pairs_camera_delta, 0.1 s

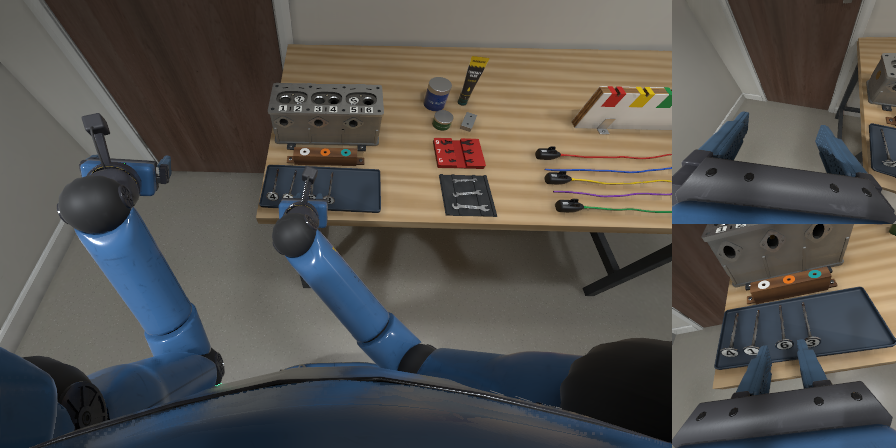R -63 -56 746, 3 -33 94, 100 3 -2, 38. L -379 -117 603, -31 -41 86, 94 0 34, 94. Camera 671, 0 -51 -86

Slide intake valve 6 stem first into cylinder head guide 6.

R: position x=+0 y=-1 z=+1 rotation rx=-0.1 ry=-0.1 rz=+0.1 | L: position x=+0 y=+0 z=+0
